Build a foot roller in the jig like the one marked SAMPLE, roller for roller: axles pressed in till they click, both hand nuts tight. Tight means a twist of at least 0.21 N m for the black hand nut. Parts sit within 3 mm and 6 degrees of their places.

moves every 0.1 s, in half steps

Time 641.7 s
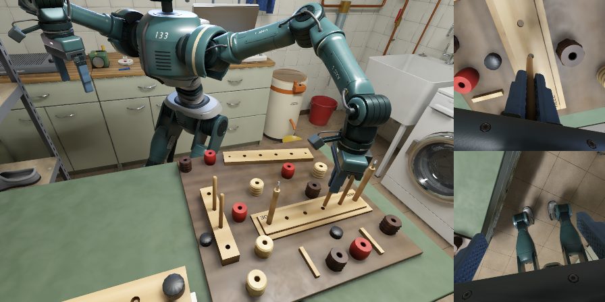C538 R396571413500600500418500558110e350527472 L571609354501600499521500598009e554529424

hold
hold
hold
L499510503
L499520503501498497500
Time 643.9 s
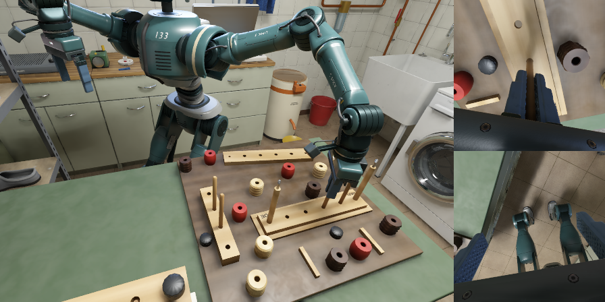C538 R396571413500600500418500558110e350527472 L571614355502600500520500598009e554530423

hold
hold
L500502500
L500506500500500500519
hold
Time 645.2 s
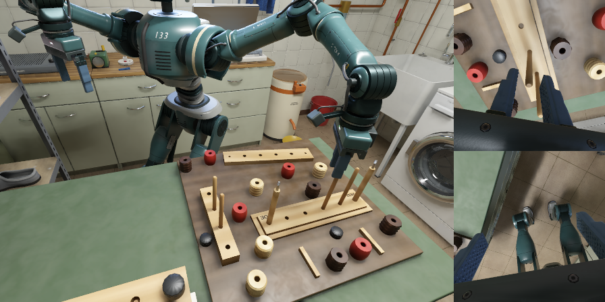C538 R396571413500600500418500558110e350527472 L566593355503600499523500597028e552522427

L412476500501518502500
L396482500501522502500
L394484501503522501500e480476498
L393486495500522500500e477478488
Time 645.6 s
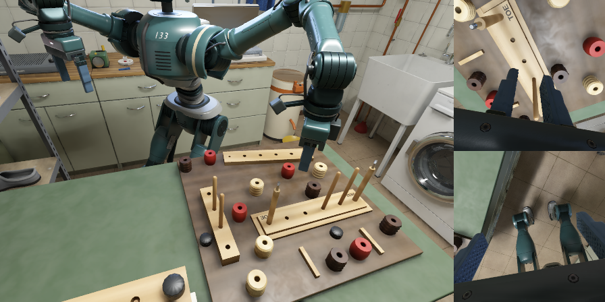C538 R396571413500600500418500558110e350527472 L545589355502600500538499593028e549517428

L393492486501522502500
L394498476501522502500
L398506467501522502500
L401512456501522502500
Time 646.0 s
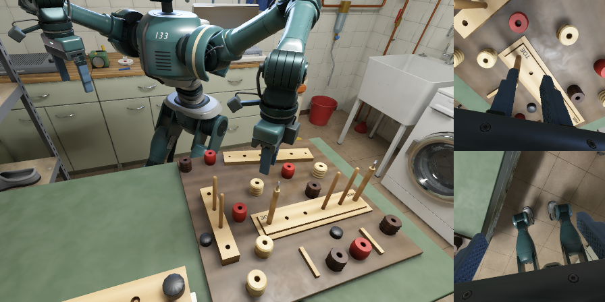C538 R396571413500600499418500558110e350527472 L523589349502600500552499585028e544516421

L405516451501522502500e458514434
L408518449501522502500e448510433
L414518450498520501500
L433514460498516501500
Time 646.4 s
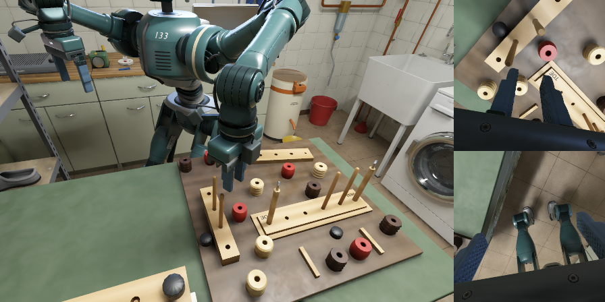C538 R396571413500600499418500558110e350527472 L505593339502600501564498577028e533519407

L454510471499510503500
L477504483499506503500
hold
hold
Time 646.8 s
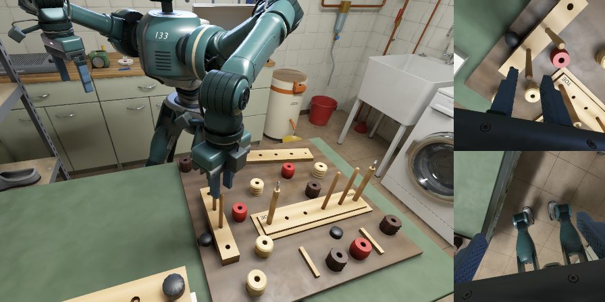C538 R396571413500600499418500558110e350527472 L500594336501600501567499574028e529520402

hold
L502522499
L502548499
L503578498
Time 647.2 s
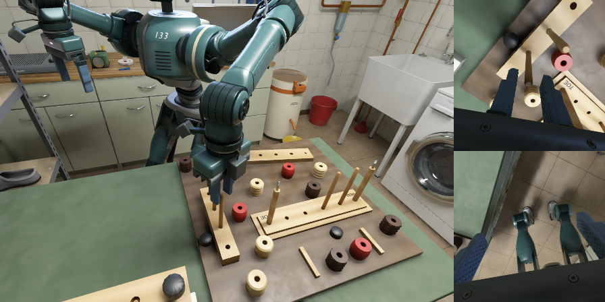C538 R396571413500600499418500558110e350527472 L501600336501600501567499574028e529521401

L503590498
L502582499
L502560499498500501479
L499530498
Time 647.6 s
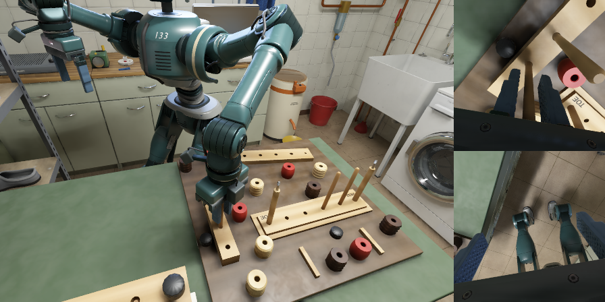C538 R396571413500600500418500558110e350527472 L501616336501600500567499574019e529527397

L500512500
hold
hold
L500478500
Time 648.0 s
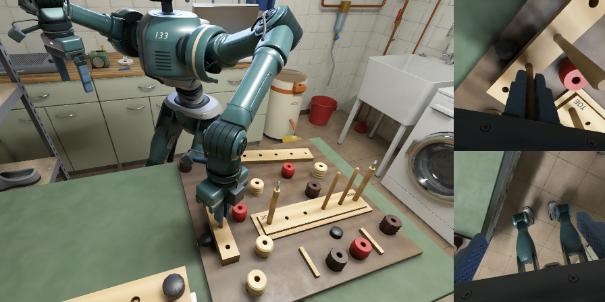C538 R396571413500600500418500558110e350527472 L501616336501600500567500574009e529528397

L500456500500498500497
L506432503
L515426510499496498500
L543448526501488497500e530474540
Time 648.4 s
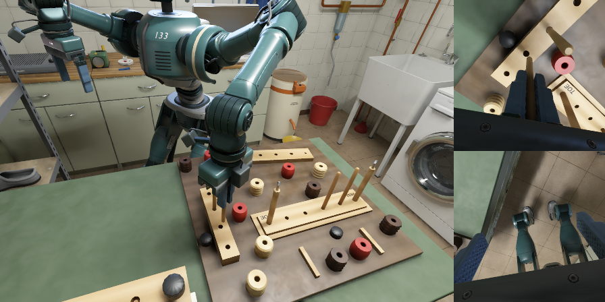C538 R396571413500600500418500558110e350527472 L503602337501600499565500576009e531524401

L567476544502480499500e546482552
L586494557501476502500e557488564
L591500558500474500500e553486569
L596506551500472500500e542486561
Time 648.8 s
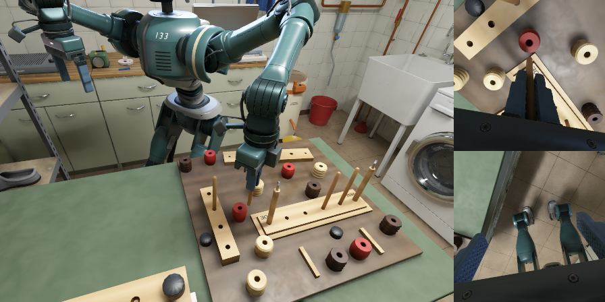C538 R396571413500600500418500558110e350528472 L521601348500600499551500586009e542520414

L601510539502472499500
L608518519502472499500
L608524500502474499500
L605526490500474500500
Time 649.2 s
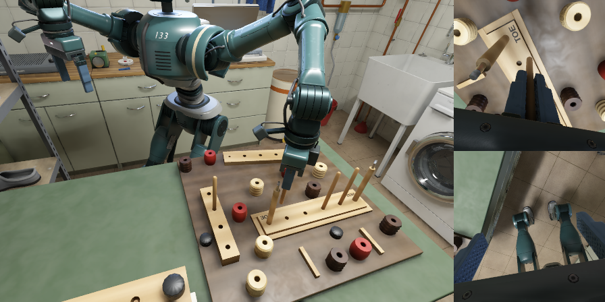C538 R396571413500600499418500558110e350527472 L543605351500600500533500594009e548521421

L598526490500476500500
L577520493499480498500
L554514497499486498500
L527506498
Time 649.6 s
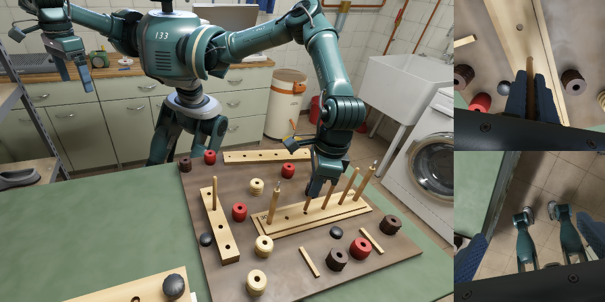C538 R396571413500600499418500558110e350527472 L557608350500600500521500598009e550526420

hold
L502500499
hold
L500500500
L498510501502500499500
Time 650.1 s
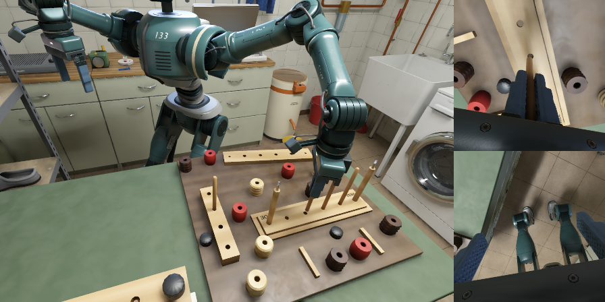C538 R396571413500600499418500558110e350527472 L557609350501600500521500598009e550526420

L501520502
L500526500
L500526500
L500526500
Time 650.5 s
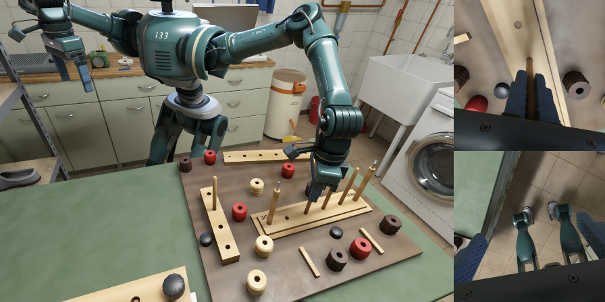C538 R396571413500600499418500558110e350527472 L557614350501600500521499598009e551528419

L500530500
L500528500
L500534500
L502528499
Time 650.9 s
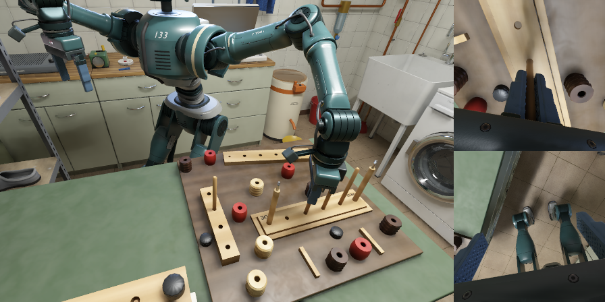C538 R396571414500600499418501558110e350527472 L558615350502600500521500598010e551530418

L500518500500500500504
L500506500
L500498500
hold
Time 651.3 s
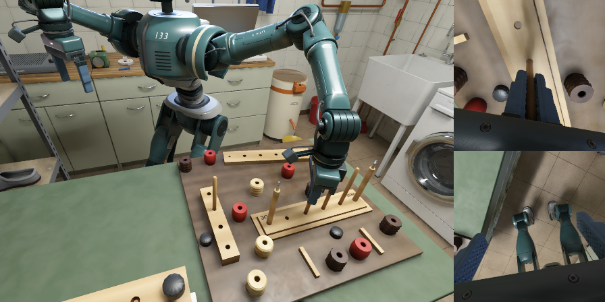C538 R396571413500600500418500558110e350528472 L558615350501600500521500598009e551529419

L500496500500500500500
hold
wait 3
L500494500
L500492500
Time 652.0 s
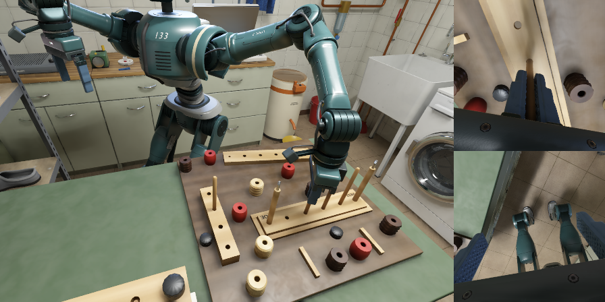C538 R396571413500600500418500558110e350527472 L558615350501600500521500598009e551529419

L500492500
hold
hold
hold
L500502500
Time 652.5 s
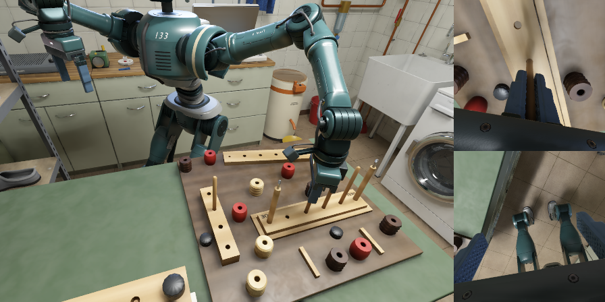C538 R396571413500600500418500558110e350527472 L558614350501600500521500598009e551528419

L500506500500500500519
hold
L500498500
L500480500
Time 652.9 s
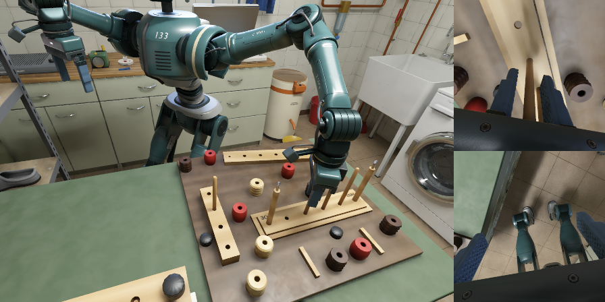C538 R396571413500600500418500558110e350527472 L558614350501600500521500598028e551529419

L500460500
L498430501
L497412502
L489414502e485462513
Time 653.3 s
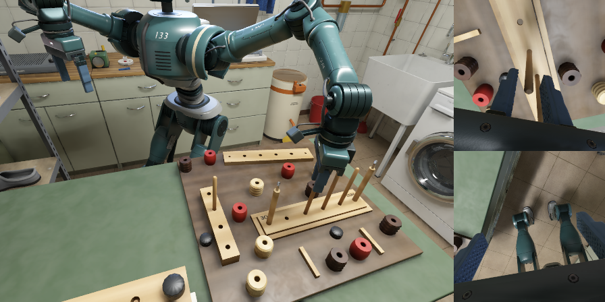C538 R396571413500600500418500558110e350527472 L557599350501600500521500598028e550523422

L474434499
L443456498
L417472500
L401480500
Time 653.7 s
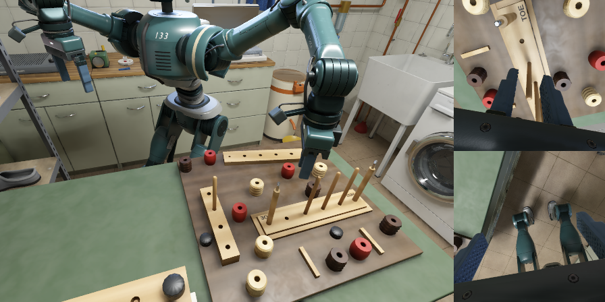C538 R396571413500600500418500558110e350527472 L544591350501600500521500598028e546517423

L398482499
L395488498
L393498499e465478479
L395506498503500501500
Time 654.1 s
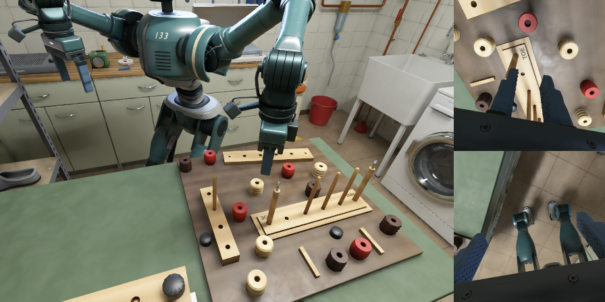C538 R396571413500600499418500558110e350527472 L522589349501600500521500598028e540512420

L395512498
L398518499
L403520500
L424516500
